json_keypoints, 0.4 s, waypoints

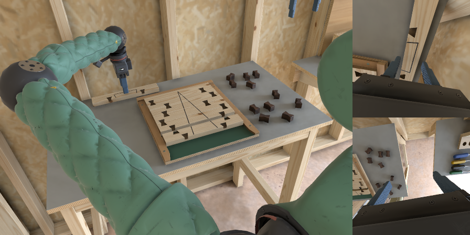R 743 -542 279, 0 0 -100, 0 -100 0, 110. L 973 143 47, 0 0 -100, 99 -13 0, 55. Camera -42 360 641, 73 -32 -61, -44 -90 -6
{"right": {"points": [743.4, -542.4, 399.0, 743.2, -477.3, 279.1, 743.3, -607.3, 279.0]}, "left": {"points": [973.3, 143.6, 167.5, 1010.2, 138.7, 47.3, 935.3, 148.2, 47.6]}}

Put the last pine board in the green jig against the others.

{"right": {"points": [743.5, -542.9, 398.8, 743.2, -477.8, 278.9, 743.3, -607.8, 278.8]}, "left": {"points": [974.2, 143.6, 144.9, 1011.1, 138.6, 24.8, 936.3, 148.3, 25.1]}}
